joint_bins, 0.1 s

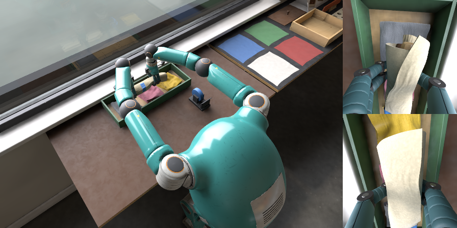R joints 115 31 -71 38 -93 91 34, 688 -101 98, 3 1 -100, -100 2 -3, 9, tips 0 -14 144, 12 12 145, -12 13 145. L joints 120 25 -83 31 -82 87 30, 688 69 98, 3 -1 -100, 100 -2 3, 22, tips 0 19 145, 12 -21 146, -12 -19 146. Torso joints 374. Base. Camera -185 440 1119, 48 -37 -80, -63 -78 -2

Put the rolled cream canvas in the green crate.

127 126 128 125 128 126 126 1 128 128 128 128 128 128 128 128 128 127 124 128 122 128 127 125 14 128 128 128 128 128 128 128 128 128 128 128 128 128
